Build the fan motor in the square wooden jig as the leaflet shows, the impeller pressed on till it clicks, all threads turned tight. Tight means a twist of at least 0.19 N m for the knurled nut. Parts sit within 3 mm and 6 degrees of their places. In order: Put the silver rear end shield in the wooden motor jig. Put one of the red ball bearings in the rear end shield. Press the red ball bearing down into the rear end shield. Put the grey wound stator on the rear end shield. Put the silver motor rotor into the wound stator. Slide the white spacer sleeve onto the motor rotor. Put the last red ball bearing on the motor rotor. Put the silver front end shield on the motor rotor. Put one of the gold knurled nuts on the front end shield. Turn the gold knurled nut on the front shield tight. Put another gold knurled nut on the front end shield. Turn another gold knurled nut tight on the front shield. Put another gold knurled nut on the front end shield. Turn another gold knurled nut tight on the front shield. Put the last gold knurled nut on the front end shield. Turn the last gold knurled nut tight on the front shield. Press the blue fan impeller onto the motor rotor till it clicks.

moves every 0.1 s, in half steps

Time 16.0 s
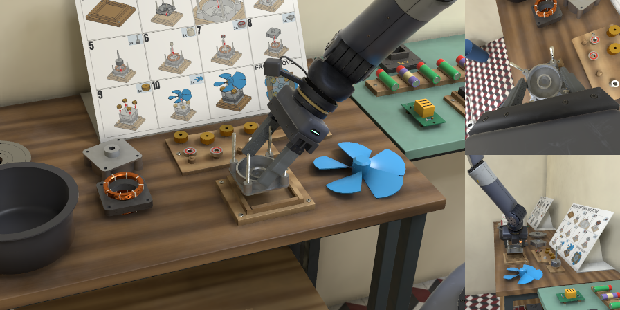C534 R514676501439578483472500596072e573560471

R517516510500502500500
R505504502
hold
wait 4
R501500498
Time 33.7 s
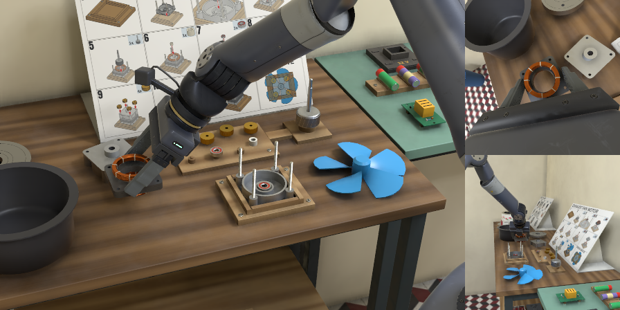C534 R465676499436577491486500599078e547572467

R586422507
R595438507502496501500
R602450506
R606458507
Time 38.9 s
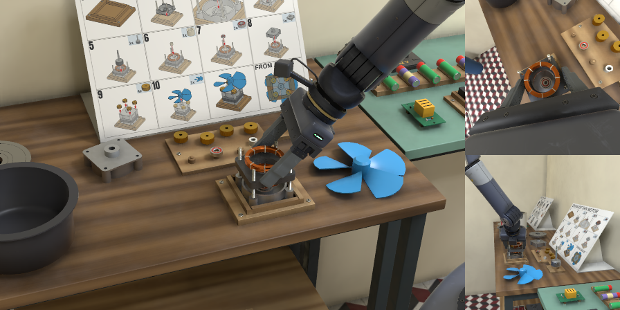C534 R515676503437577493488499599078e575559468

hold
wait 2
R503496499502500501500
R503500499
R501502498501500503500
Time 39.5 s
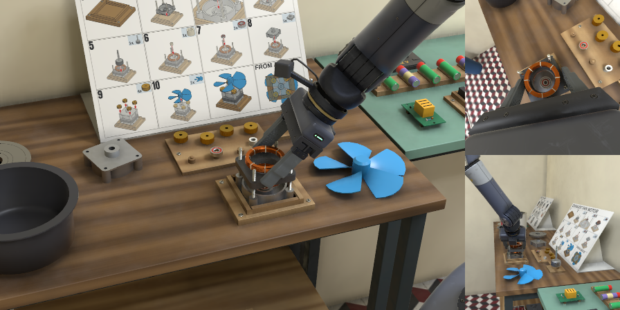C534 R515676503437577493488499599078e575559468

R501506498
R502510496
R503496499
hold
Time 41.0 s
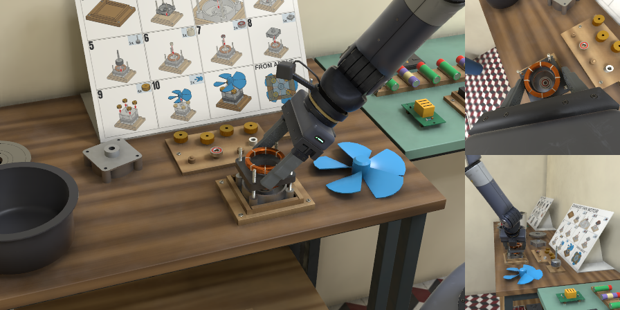C534 R515677502436576493488499599078e574559469

hold
hold
R503494499
hold
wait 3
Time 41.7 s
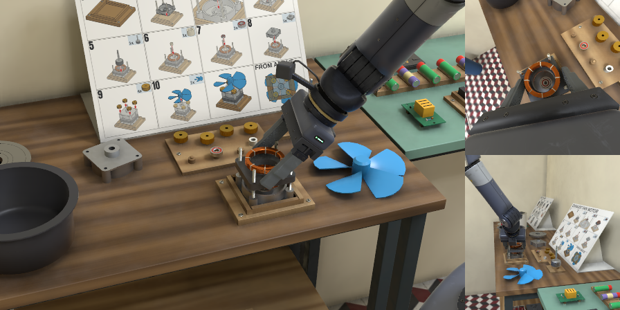C534 R515676502436576493488498599078e575559469

R503496497503502503500
R503498497502502505500
R503500499
R501502498
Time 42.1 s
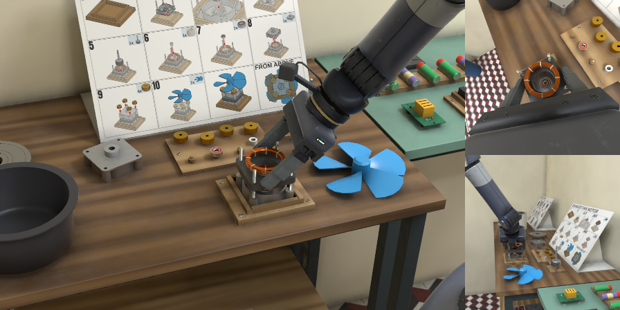C534 R515677503434575494489497599078e575559469

hold
R502502496
R502504496
R502508496
R502510496500500500500
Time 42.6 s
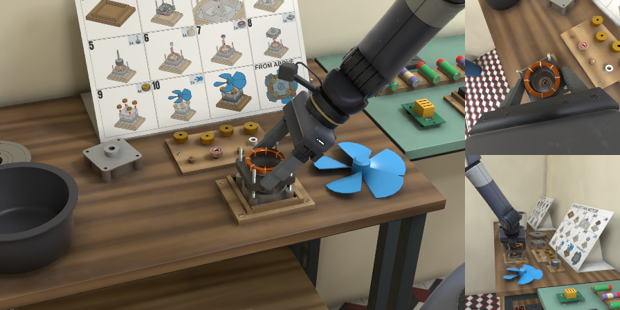C534 R515677503434575494489498599078e574559470

R502514496
R503496499500500500500
hold
R501490498
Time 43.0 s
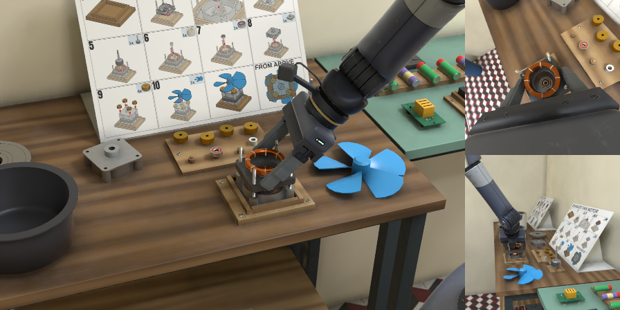C534 R515677503434575494489498599077e574559470

hold
hold
hold
R503494499500500500508
R503496499
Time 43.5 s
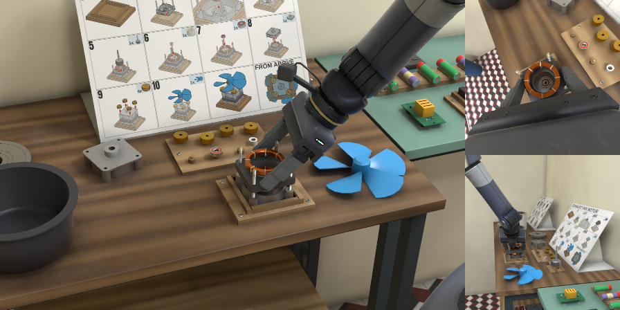C534 R515677503434575494489499599078e574559469

R503502499
hold
R503504499
R503504497
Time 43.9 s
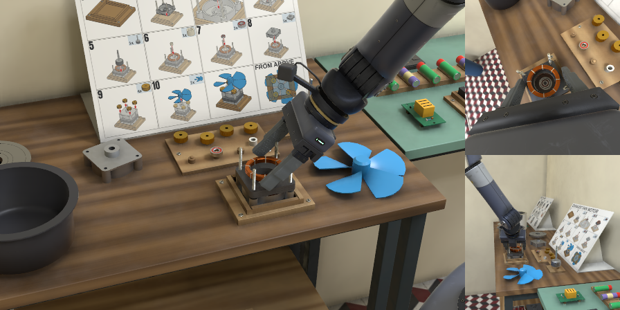C534 R515677503434575493488499599078e574560470

R503506497
R503508497
R502510496
R502512496
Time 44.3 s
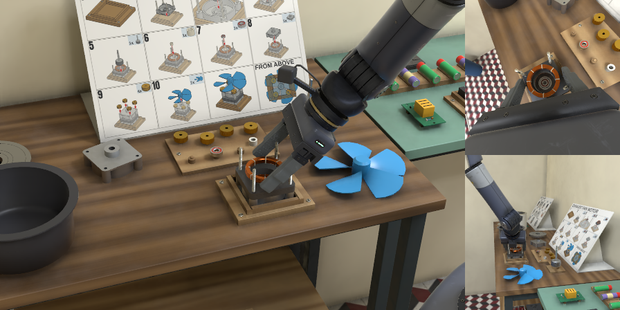C534 R515678503434575493488499599078e574560471

R502512496
R502514496
R502514496
R501498498500500500500
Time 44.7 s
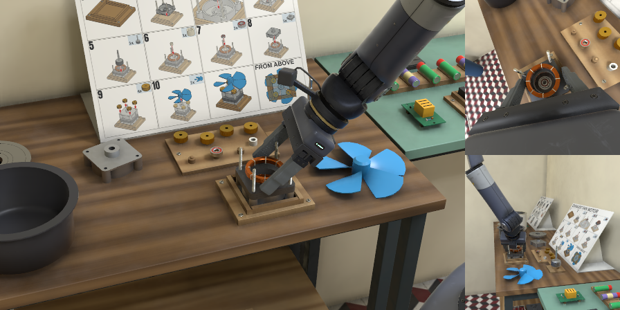C534 R515680503434575493489499599078e573561472

R501494498
hold
hold
R503498499503500499500
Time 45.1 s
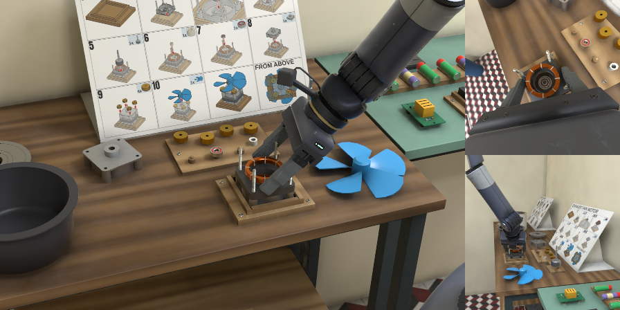C534 R515679503434575492488500599078e573561472

hold
R503498499503500499513
R503498497
hold
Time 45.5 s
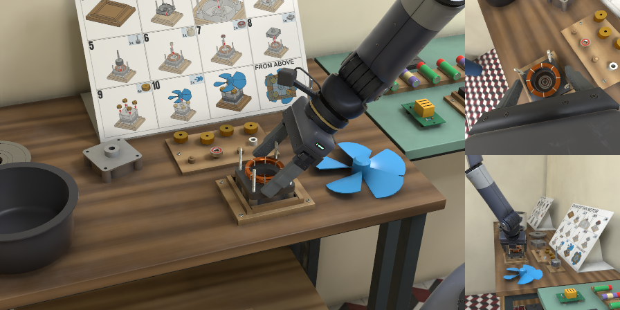C534 R515679502435575493489499599091e574561471

hold
hold
hold
R501466503500502500500
R504434511500508500460
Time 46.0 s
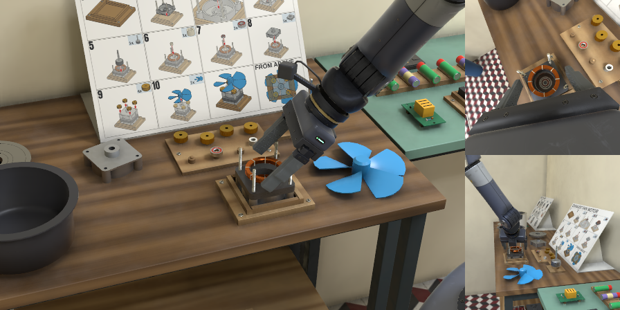C534 R515674503435575494490499599090e575559469

R519426541500524500460
R532434575500540500460
R541444599501550498460
R546456608499554497462
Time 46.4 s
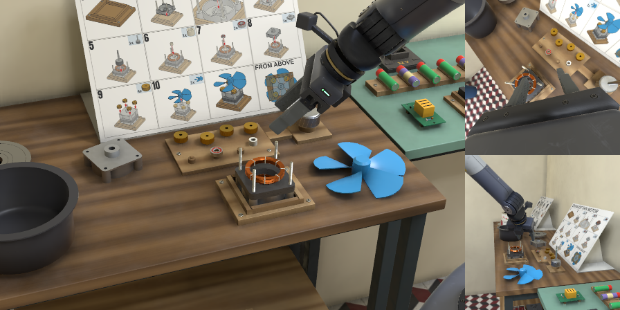C534 R523661520437576515521499598055e582553461

R548468613498556499500
R552476615501556498500
R550486610501550498500
R546492603501546498500
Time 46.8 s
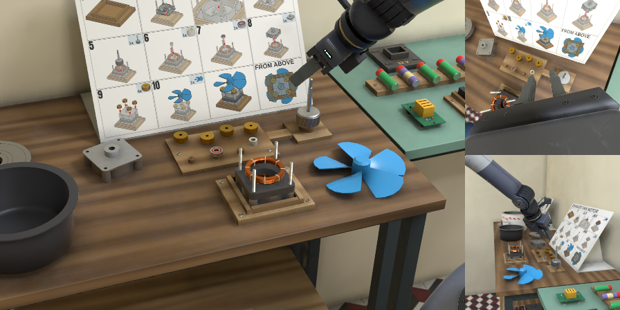C534 R533656545448577537557499582030e585554463

R536506577500534500500
R525516553500522500500
R513514525501510498500
hold
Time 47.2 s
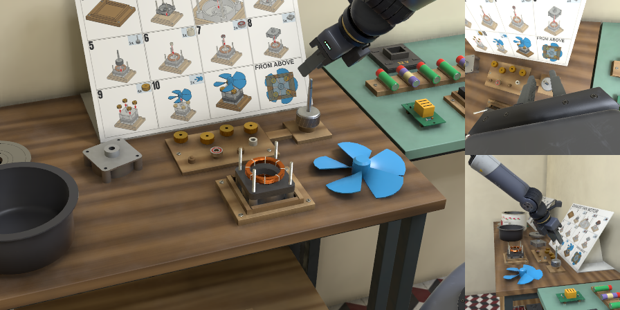C534 R537659555454577544568499573030e584557469

hold
hold
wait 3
R500522500499500502492
R499546502497500501500
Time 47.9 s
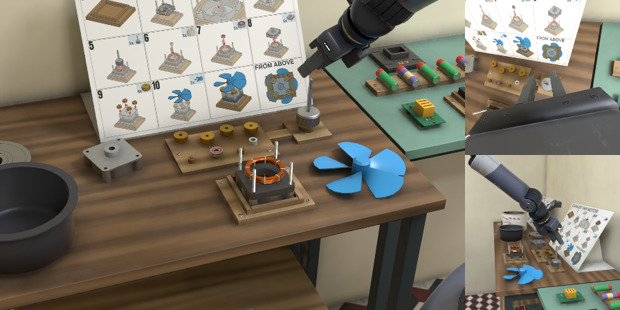C534 R537661555454577544568499573027e584558470

R499554502
R500552500
R501542498
R501532498
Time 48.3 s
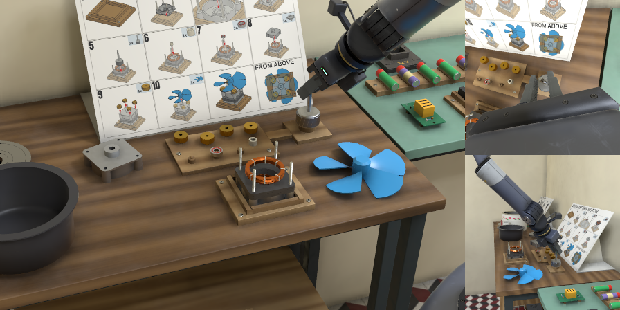C534 R537672555454578543568500573022e582562477

R501516498
hold
hold
R501498498500500500478
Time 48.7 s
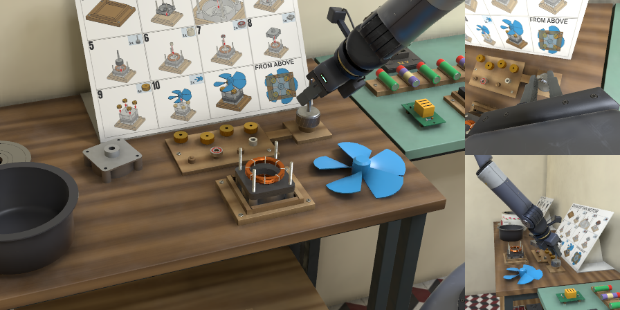C534 R537674555454577543568500573022e581563479

hold
hold
hold
hold
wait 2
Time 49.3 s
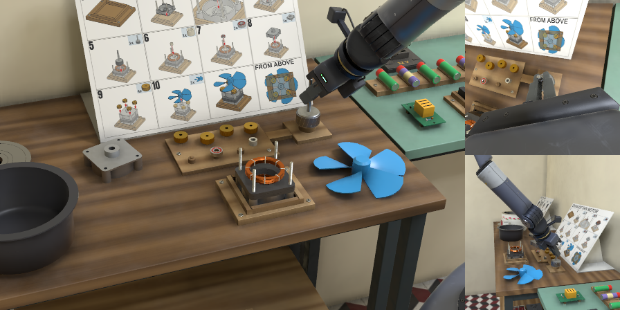C534 R537674555454578543568500573007e581563478

hold
R498470490500498500500
R491440476502496501500
R479424449502492501500
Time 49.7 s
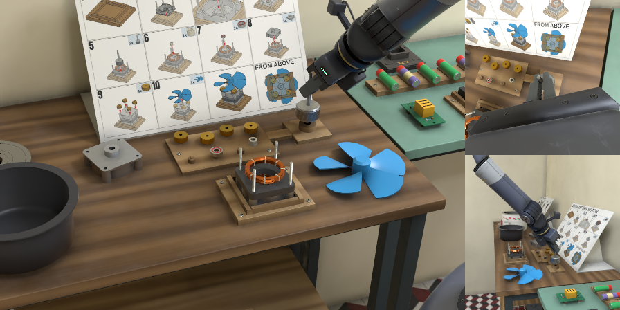C534 R536668553453577543567500574007e582560474

R469422427500486500500
R464428414500484500500
R461436406499482502500
R457444400499480502500
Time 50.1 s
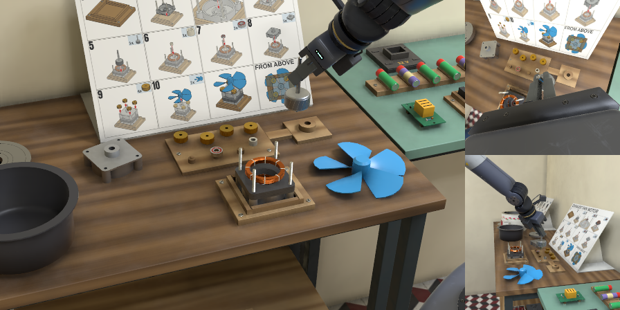C534 R529653535449577537558500581007e585551456

R456454397500478500500
R453474394500474500500
R455498395500474500500
R462536413500478500500
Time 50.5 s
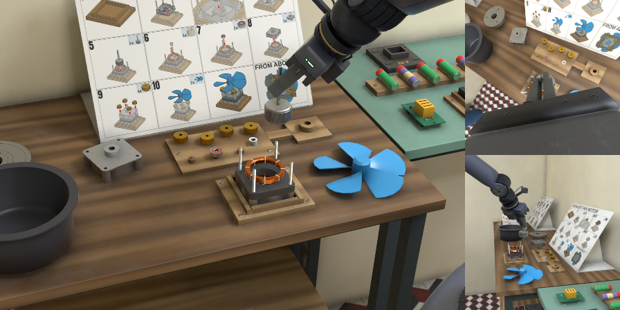C534 R519648512443578527543500590007e588547442

R474564440497484501500
R486568468497490501500
R497556488
R502532496
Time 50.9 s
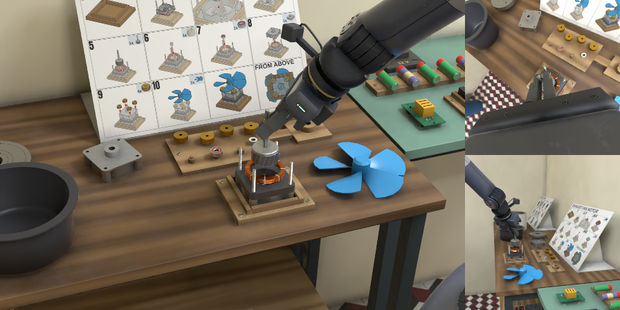C534 R515661503441578522536501593007e582549448

hold
hold
hold
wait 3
R502500501
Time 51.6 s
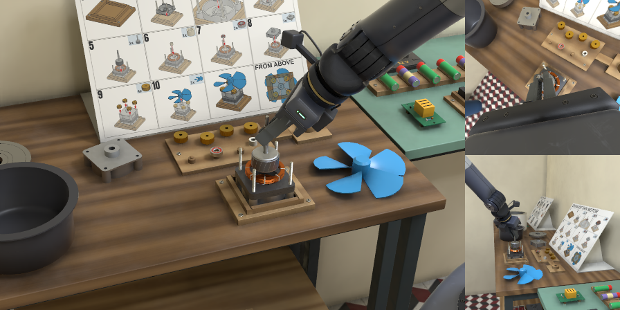C534 R515662503441578522536501593007e581550449

R502502501
R502506501
R502508501
R502510501
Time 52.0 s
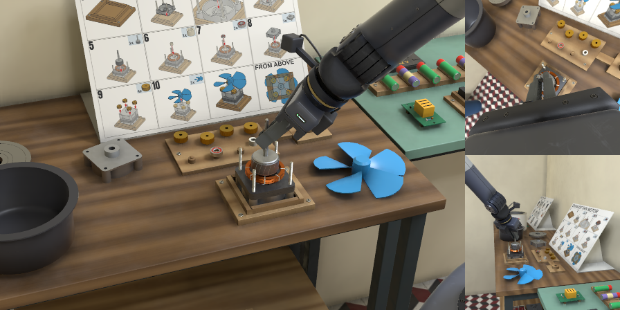C534 R515664504441578522536501593007e580550451

R503508499
R503508499
R503510499
R502510501
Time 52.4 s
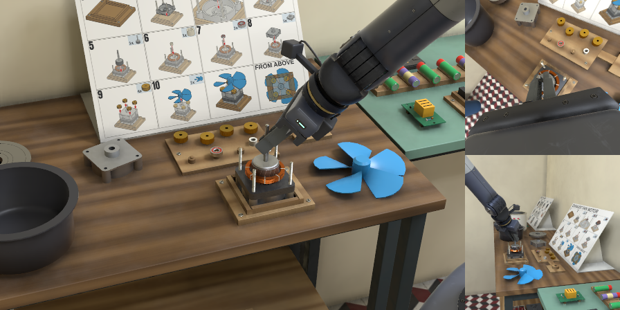C534 R515667503441578522536501593007e579551452

R502510501
R500508500
R501508498
R501510498
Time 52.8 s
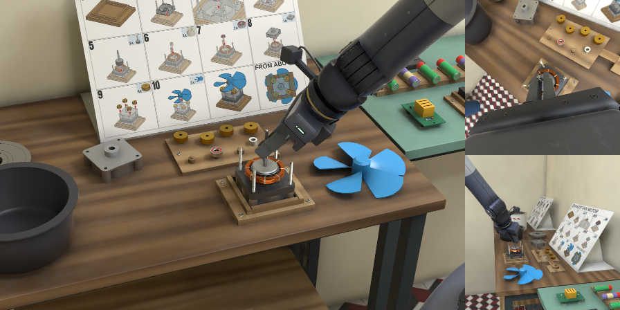C534 R515669504441578522536501593007e578552454

R503510499
R503508499
R503508499
R500510500
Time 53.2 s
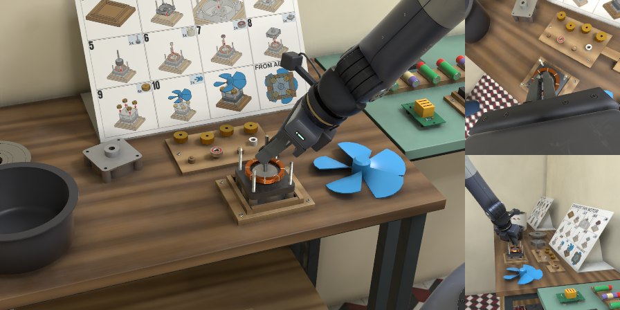C534 R515672503441578522536501593007e576553456

R500506500
hold
hold
R500502500501500498515
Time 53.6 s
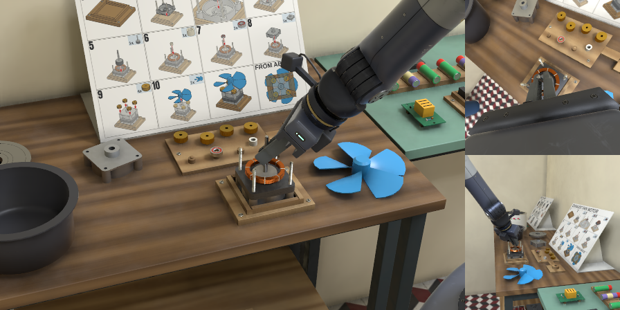C534 R515672504441577522536500593007e576553457

R500500500
hold
hold
hold
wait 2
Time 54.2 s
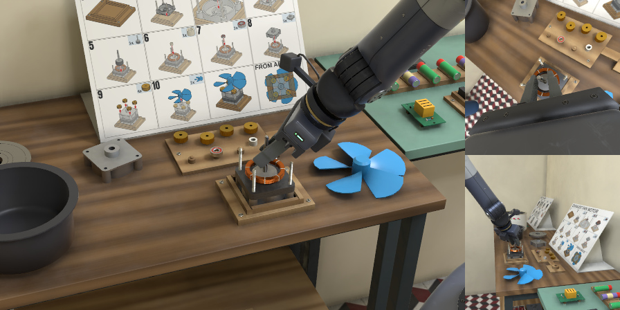C534 R515672504441578522536500593022e576553456

R503470499
R500440500
R499418506499498502500
R498416519499496502500
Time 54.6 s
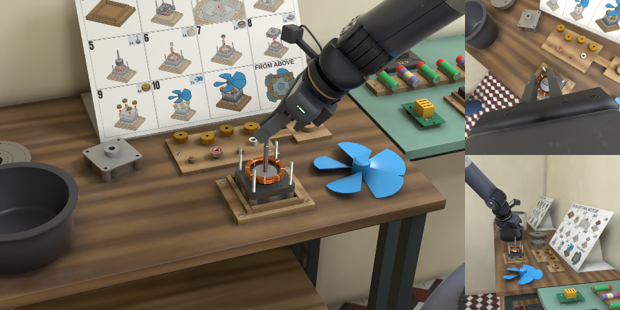C534 R515658505440577522534500594022e582549449

R497448551500494500500
R494490583501492498518
R492528593500490500500
R493550591500486500500
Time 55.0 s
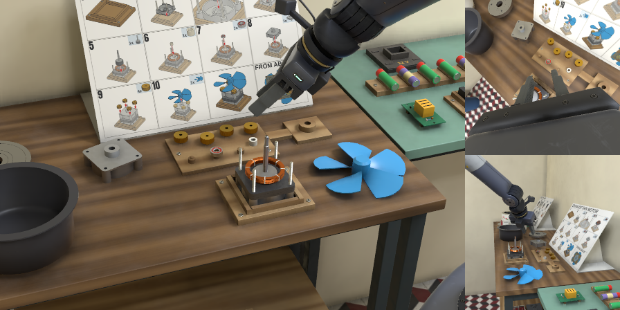C534 R513658522439578517528500596040e580552457

R493562580500484500500
R493570576502484501500
R495572561502486501500
R496572549502488501500
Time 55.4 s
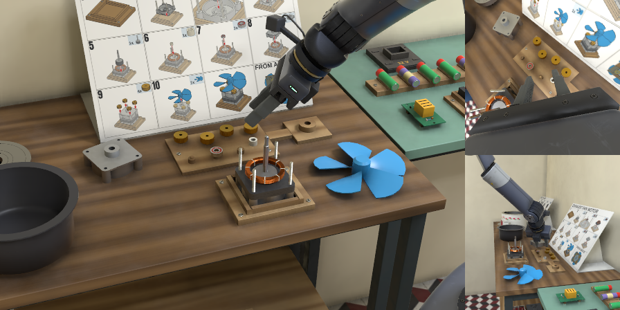C534 R512674537438578510516500599040e574564477

R498560530502492501500
R500544515502494501500
R502522505
R502506501
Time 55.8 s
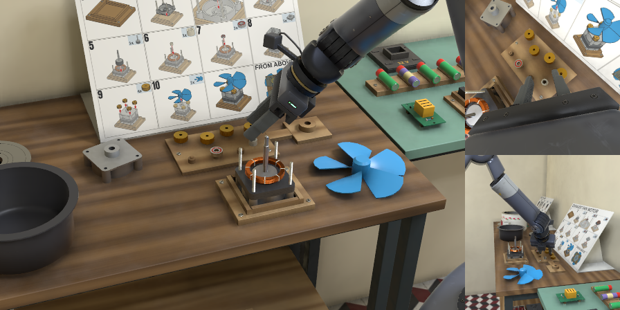C534 R511682540437577508512499599040e571572486

R501500498
hold
hold
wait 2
R501512498500500500484
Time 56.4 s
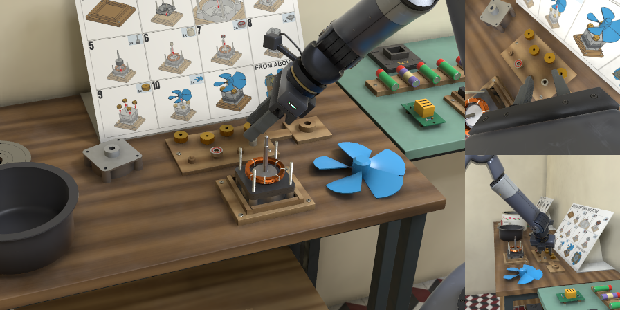C534 R511682540437577508512499599040e571572486

R501524498
R501524498
R501516498
R501510498
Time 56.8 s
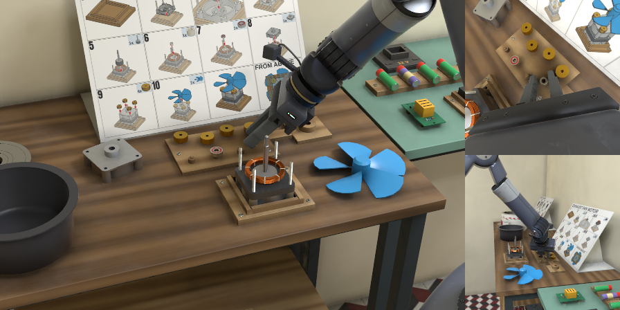C534 R511687540437577508512500599024e570574488

hold
hold
R500498500499500502476
hold
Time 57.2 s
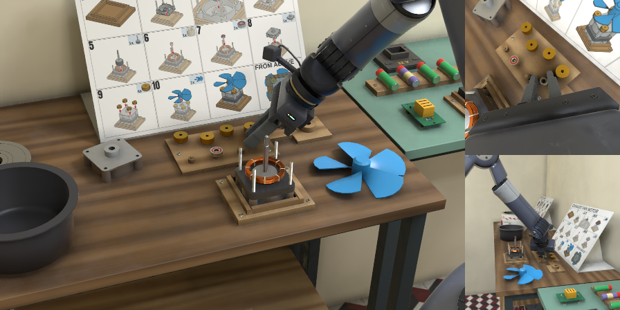C534 R511687540437577508512500599016e570575488

hold
hold
hold
hold
R502470495500504500500
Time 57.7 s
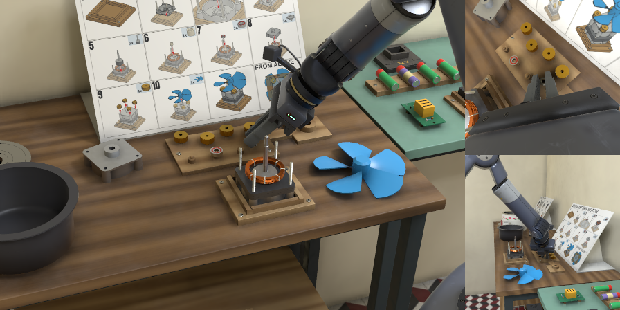C534 R511687540437577508513500599013e570575489

R502442490500508500500
R505424474500512500500
R506420457500514500500
R507420440500516500500
